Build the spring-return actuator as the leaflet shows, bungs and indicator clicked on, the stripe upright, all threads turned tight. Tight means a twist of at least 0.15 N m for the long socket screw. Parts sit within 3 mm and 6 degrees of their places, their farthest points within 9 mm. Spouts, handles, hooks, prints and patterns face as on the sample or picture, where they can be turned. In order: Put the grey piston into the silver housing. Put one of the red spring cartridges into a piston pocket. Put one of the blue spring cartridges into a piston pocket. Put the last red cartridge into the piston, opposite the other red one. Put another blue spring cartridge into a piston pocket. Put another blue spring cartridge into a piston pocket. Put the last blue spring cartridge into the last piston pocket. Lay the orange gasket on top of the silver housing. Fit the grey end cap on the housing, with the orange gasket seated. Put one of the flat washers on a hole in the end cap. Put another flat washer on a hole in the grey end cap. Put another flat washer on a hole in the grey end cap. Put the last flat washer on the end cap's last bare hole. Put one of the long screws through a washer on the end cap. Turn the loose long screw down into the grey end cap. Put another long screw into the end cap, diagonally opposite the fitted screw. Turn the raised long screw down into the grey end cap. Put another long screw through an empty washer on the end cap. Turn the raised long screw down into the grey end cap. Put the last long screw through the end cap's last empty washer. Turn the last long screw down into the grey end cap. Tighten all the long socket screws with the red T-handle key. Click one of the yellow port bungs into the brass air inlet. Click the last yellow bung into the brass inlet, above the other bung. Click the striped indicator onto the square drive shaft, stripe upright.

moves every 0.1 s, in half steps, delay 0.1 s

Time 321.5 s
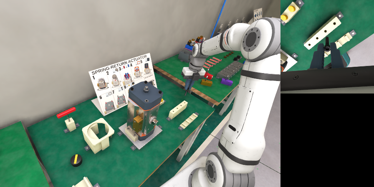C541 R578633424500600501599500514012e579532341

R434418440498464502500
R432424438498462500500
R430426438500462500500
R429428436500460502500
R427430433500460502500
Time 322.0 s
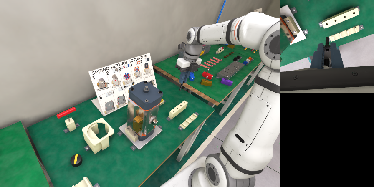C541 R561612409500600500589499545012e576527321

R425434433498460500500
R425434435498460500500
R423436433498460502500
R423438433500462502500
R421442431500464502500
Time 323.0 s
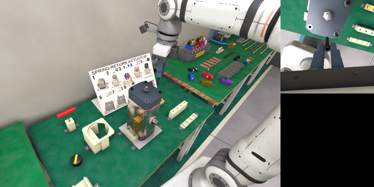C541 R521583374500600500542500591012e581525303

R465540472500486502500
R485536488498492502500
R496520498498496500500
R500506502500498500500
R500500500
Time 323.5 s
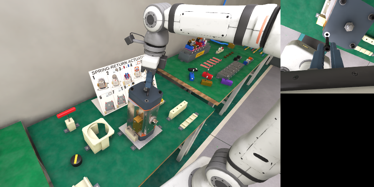C541 R513589367500600499531501595012e581525303

hold
R500502500
R500510500
R500520500
R500526498
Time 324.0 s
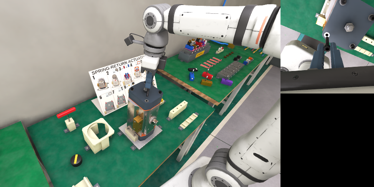C541 R513590367500600500530500595012e581525303

R500524500
R500520500
R500516500
R500514500
R500510500
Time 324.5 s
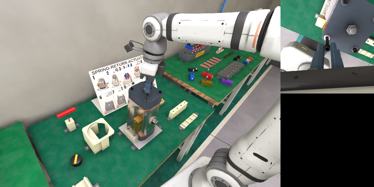C541 R513596367500600500531500595012e581525304

R500506502
hold
R500500500
hold
R500502500
R500510500
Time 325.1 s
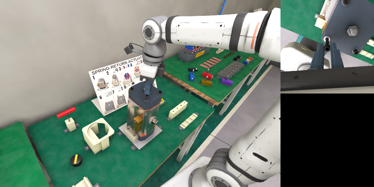C541 R513598367500600500531500595012e580525304

R500520500
R500530500
R500536500
R500530500
R500522500
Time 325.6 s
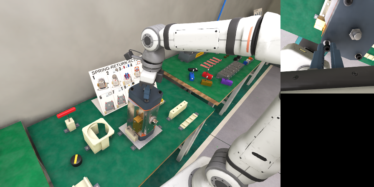C541 R513604367500600500531500595012e579525305

R500516498
R500512500500508500500
R500506500500544500500
R500504502500584500500
R500504502500606500500
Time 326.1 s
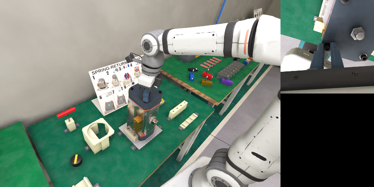C541 R513607367500600500541500591012e579525305

R500504502500612500500
R500504500500614500500
R500504500500614500500
R500504500500612500500
R500504500500612500500
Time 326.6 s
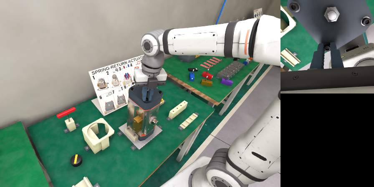C541 R513607367499600500600501510011e579525305

R498504500500614500500
R498504500500614500500
R498504500500614500500
R498504500500606500500
R498504502500570500500
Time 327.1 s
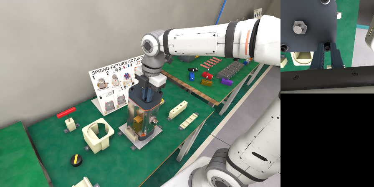C541 R513607367499600500563501423011e579525305

hold
hold
hold
R500500502
hold
hold
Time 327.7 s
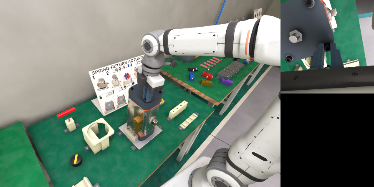C541 R513607367500600500546501411011e579525305

hold
R500500500
hold
hold
hold
R500500500500500500510
R500500500500500500507
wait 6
R500500500500490500500
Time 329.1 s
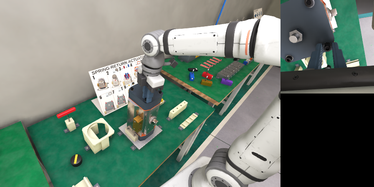C541 R513607367500600500546501411018e579525305

R498502502500452500500
R498502502500412500500
R498502500500390500500
R500500500500384500500
R500500500500384500500
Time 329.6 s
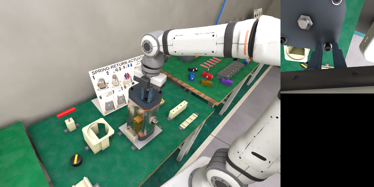C541 R513608367499600500589501454018e579525305

R500498500500384500500
R500498500500384500500
R500498500500384500500
R500500500500384500500
R500500500500386500500
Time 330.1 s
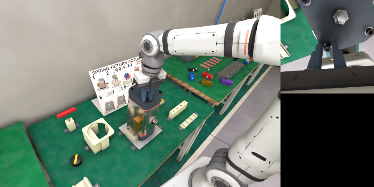C541 R513607367499600500586501551018e579525305

R500500500500386500500
R500500500500384500500
R500500500500384500500
R500498500500384500500
R500498500500384500500
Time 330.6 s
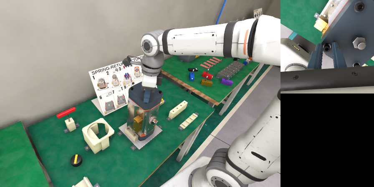C541 R513607367499600500502500600018e579525305

R500500500502384500500
R502500500502384500500
R502500500500386500500
R500498500500386500500
R498500500500394500500
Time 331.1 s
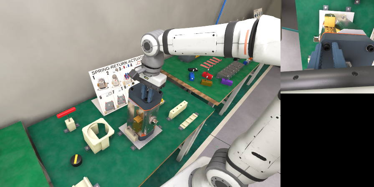C541 R513607367500600500417500555018e579525305

R500498500500432500500
R500500500
hold
R500500498500500500489
hold
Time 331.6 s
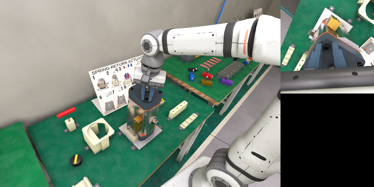C541 R513607367500600500402500518018e579525305

hold
hold
R498500502500512502500
R498500502500550502500
R498500502500590500500
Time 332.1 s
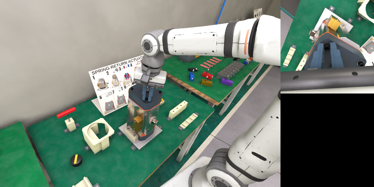C541 R513607367500600500403500524011e579525305

R498500502500612500500
R498500502500616500500
R498500502500618500500
R498500502500618500500
R498500502500618500500
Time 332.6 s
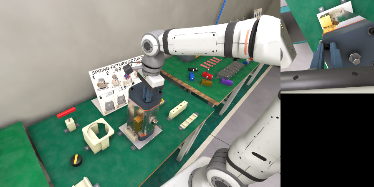C541 R513607367500600500464500593011e579525305

R498500502500616500500
R498500502500616500500
R498500502500618500500
R498500502500618500500
R498500502500618500500
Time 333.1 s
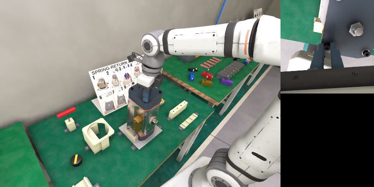C541 R513607367500600500560500580011e579525305

R498500504500616500500
R498500504500618500500
R498500504502618500500
R500500504502618500500
R500500504502616500500
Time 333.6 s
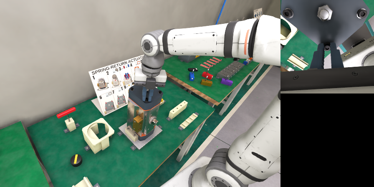C541 R513607367500600500600500491011e579525305

R500500504500616500500
R500500504500618500500
R500500502500608500500
R500500502500568498500
hold
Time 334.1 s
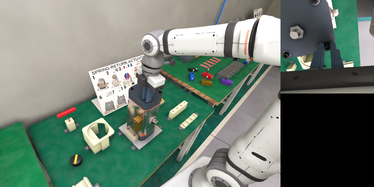C541 R513607367499600500550500413011e579525305

hold
R500500502502502500510
R500500502502502500507
hold
hold
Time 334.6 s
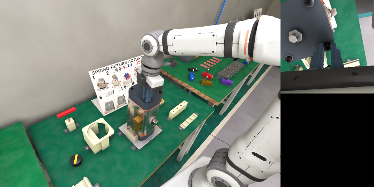C541 R513607367500600500545500411017e579525305

R500500500500498500500
R500500500500472500500
R500500500500428500500
R500500500500396500500
R500500500500386500500
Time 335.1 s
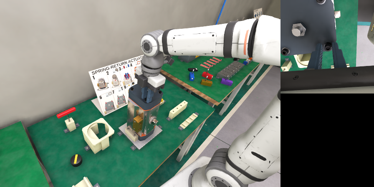C541 R513607367500600500571500430018e579525305

R500500500500384500500
R500500500500384500500
R500498500500384500500
R500498500500386500500
R500500500500386500500
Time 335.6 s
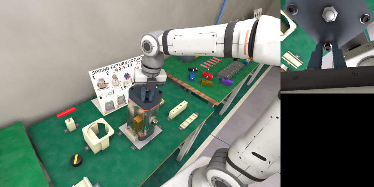C541 R513607367500600500597500523018e579525305

R500500500500384500500
R500500500500384500500
R500500500500384500500
R500500500500384500500
R500500500500384500500
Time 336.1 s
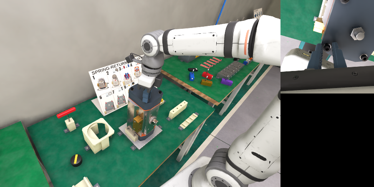C541 R513607367499600500532500595018e579525305

R500500500500386500500
R500500500500386500500
R500498500500384500500
R500498500500384500500
R502500500500384500500
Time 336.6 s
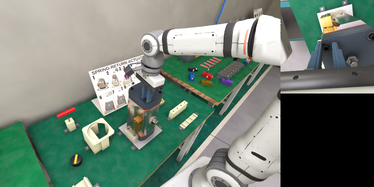C541 R513607367500600500437500578018e579525305

R502500500500384500500
R500500500500412500500
R500500500500456500500
hold
R500500500500500500489
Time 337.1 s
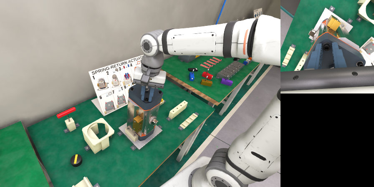C541 R513607367500600500402500518018e579525306

hold
hold
hold
hold
R498500500500528502500
R498500500502572502500
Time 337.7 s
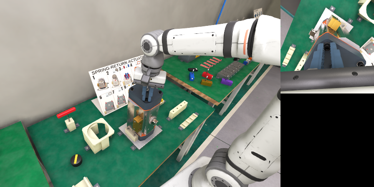C541 R513607367500600500402500520011e579525306

R498500500500604500500
R498500500500616500500
R498500500500618500500
R498500502500618500500
R498500502500616500500
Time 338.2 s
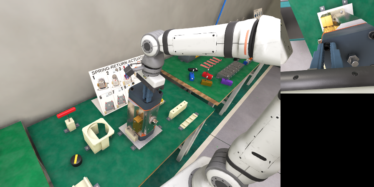C541 R513607367500600500455500589011e579525305

R498500502500616500500
R498500502500618500500
R498500502502618500500
R498500502502618500500
R498500504500618500500
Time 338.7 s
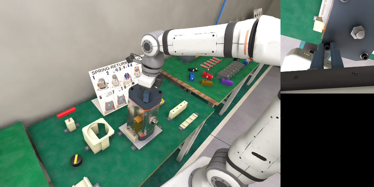C541 R513607367500600500552500586011e579525305

R498500504500618500500
R498500504502616500500
R498500504502616500500
R498500504502618500500
R498500504502618500500
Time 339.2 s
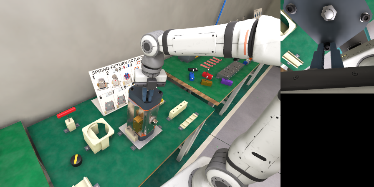C541 R513608366500600500599500512011e579525305

R500500504502618500500
R500500504502616500500
R500500504500616500500
R500500504500590500500
R500500504502546500500
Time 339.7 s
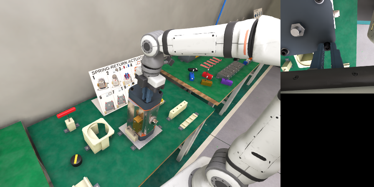C541 R513608367500600499555500417011e579525305

R500500502502514500500
hold
R500500502500500500510
R500500502500500500507
hold
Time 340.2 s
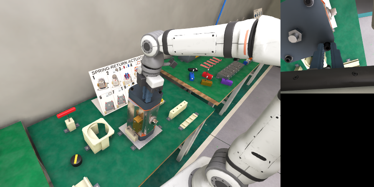C541 R513608367500600500546500411017e579525305

hold
hold
R500500500500472500500
R500500500500428500500
R500500500500396500500
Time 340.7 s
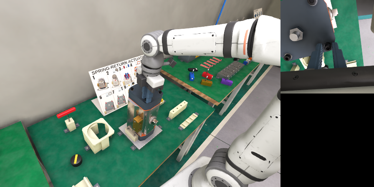C541 R513608367500600500556500417018e579525305

R500500500500386500500
R500500500500384500500
R500498500500384502500
R500498500500384502500
R502500500500386500500
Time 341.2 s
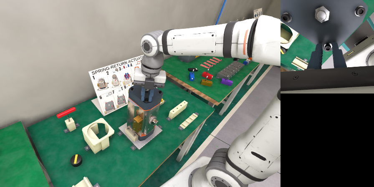C541 R513608367499600500600501503018e579525305

R500500500502384500500
R500500500500384500500
R500500500500384500500
R500500502500386500500
R500500500500384500500
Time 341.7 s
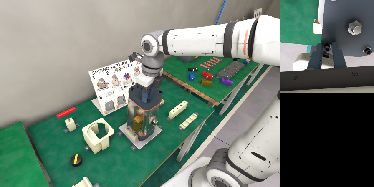C541 R513608367500600500551500586018e579525305

R500498500500384500500
R500500500500384500500
R500500500500384500500
R500500500500384500500
R500500500500384502500
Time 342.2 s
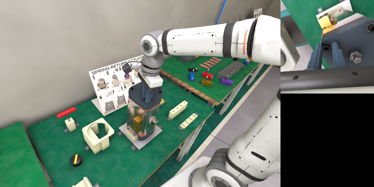C541 R513608367500600500453500588018e579525306

R500500500500386502500
R502500500502386500500
R500500500502412500500
R500500500500456500500
hold
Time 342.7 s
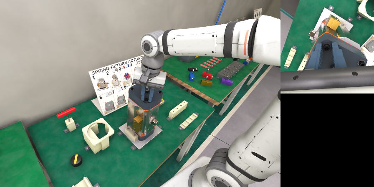C541 R513608367500600500402499520018e579525305

R500498500500500500489
hold
hold
hold
hold
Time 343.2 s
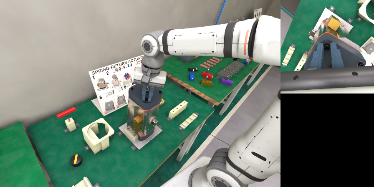C541 R513608367500600500402500519012e579525305

hold
hold
R498500500500528500500
R498500500500572500500
R498500500500604500500
R498500500500614500500
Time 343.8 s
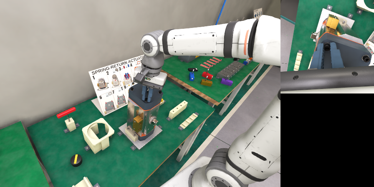C541 R513608367500600500412500548012e579525305

R498500500500616500500
R498500502500618500500
R498500502500618500500
R498500502500618500500
R498500502500616500500
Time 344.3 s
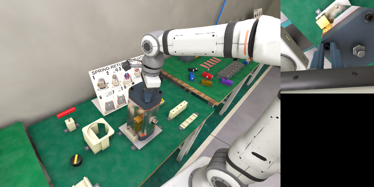C541 R513608367500600500494500600012e579525305

R498500502500616500500
R498500502500618500500
R498500502502618500500
R498500504502618500500
R498500504500616500500
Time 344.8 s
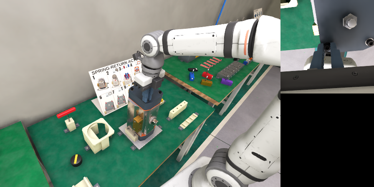C541 R513608367500600500581500558012e579525305

R498500504500616500500
R498500504502618500500
R500500504502618500500
R500500504502618500500
R500500504500616500500
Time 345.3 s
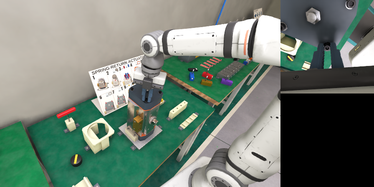C541 R513608366500600500592500462012e579525305

R500500504500616500500
R500500504502590500500
R500500502502546500500
hold
hold
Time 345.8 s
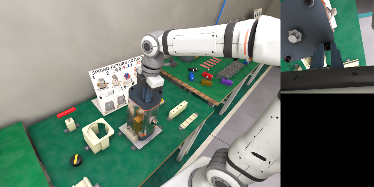C541 R513608367499600500546500411012e579525305

R500500502500500500510
R500500502500500500507
hold
hold
R500500500500490500500
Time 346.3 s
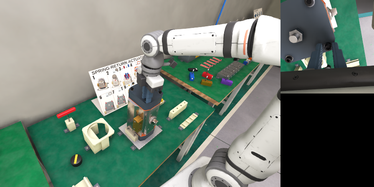C541 R513608367499600500546500411019e579525305

R500500500500452500500
R500500500500412500500
R500500500502390500500
R500500500502384500500
R500500500500384500500
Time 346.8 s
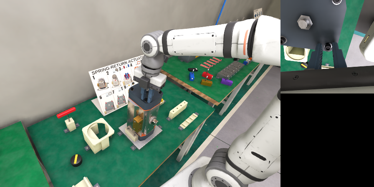C541 R513608367499600500589501453019e579525305

R500500500500384500500
R500500500500384500500
R502500500500384500500
R500500500500386500500
R500500500500386500500
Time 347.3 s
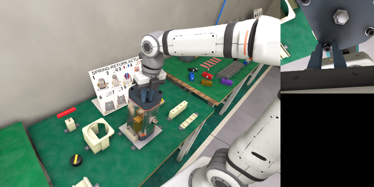C541 R513608367499600500586500551019e579525305

R500498500500384500500
R500498500500384500500
R500500500500384500500
R500500500500384500500
R500500500500384500500
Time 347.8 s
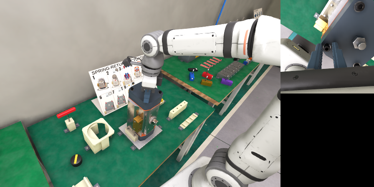C541 R513608367499600500503500600019e579525305

R500500500500386500500
R500500500500386500500
R500500500500384500500
R500500500500384500500
R500500500500394502500
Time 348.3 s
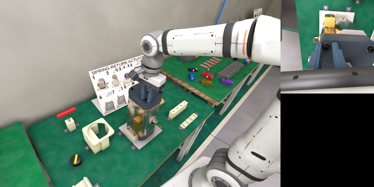C541 R513608367500600500417500555019e579525306

R500500500500434502500
hold
R500500500502496500500
R500500500502500500489
R500498500500500500500
